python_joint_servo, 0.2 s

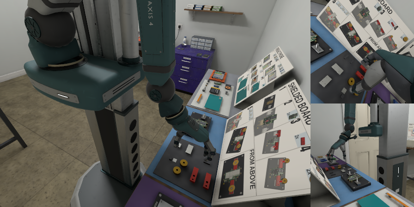R joints -95 41 132 -31 0, 6 439 82, 0 0 -100, -8 100 0, 83, tips 15 -1 124, 21 95 127, 4 98 125. Torso joints 768. Base. Camera 340 462 483, -73 -35 -58, -46 89 4
arm.servo_j([-1.659, 0.724, 2.310, -0.536, 0.006])
arm.gripper.move(0.083)
arm.move_thumb(0.015, -0.001, 0.124)
arm.move_index(0.021, 0.095, 0.127)
arm.move_middle(0.004, 0.098, 0.125)
torso.move(0.768)
base.move(0.000, 0.000, 0.000)

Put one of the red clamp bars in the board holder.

arm.servo_j([-1.647, 0.741, 2.295, -0.539, 0.006])
arm.gripper.move(0.065)
arm.move_thumb(0.015, 0.012, 0.124)
arm.move_index(0.021, 0.089, 0.125)
arm.move_middle(0.004, 0.087, 0.125)
